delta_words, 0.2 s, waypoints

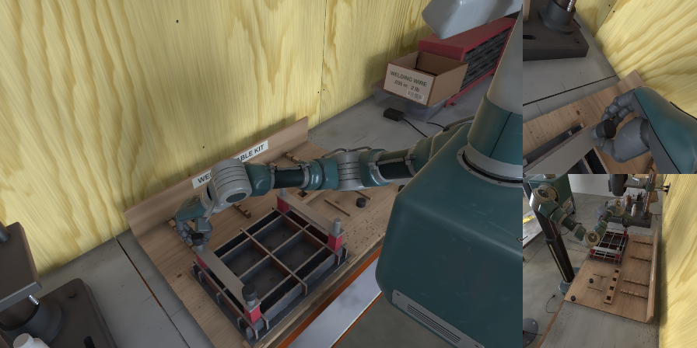R -192 589 511, -2 100 3, -95 -3 32, 20, tips 17 27 124, 24 63 125, 5 61 125, -10 43 56, -22 42 51. Base. Camera 749, -4 62 79, 100 6 0

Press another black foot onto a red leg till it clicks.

R right 1 down 12 tipright 1 close 15t502535486i497483494m500483492r500500500l500500500 B500500500
